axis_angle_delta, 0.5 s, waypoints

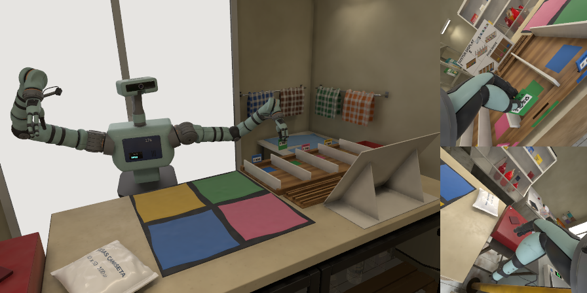R 441 -331 348, 0 0 -100, 100 0 0, 81, tips 13 -10 103, 18 89 104, 3 90 105. L 192 733 116, 2 6 -100, -99 -15 -3, 0, tips 13 -33 105, 18 -46 105, 3 -45 106. Base. Camera 1601 64 589, -93 21 -31, 24 97 -5

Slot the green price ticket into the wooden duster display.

right rotation: 1.00 0.04 -0.02 0.1
left position: -0.3 0.2 -3.7; rotation: -0.33 0.92 0.22 0.2; gripper: 0.0; thumb: 0.0 -0.7 -0.2; index: 0.0 0.4 -0.1; middle: 0.0 0.3 -0.1
base: 0.0 0.0 0.0
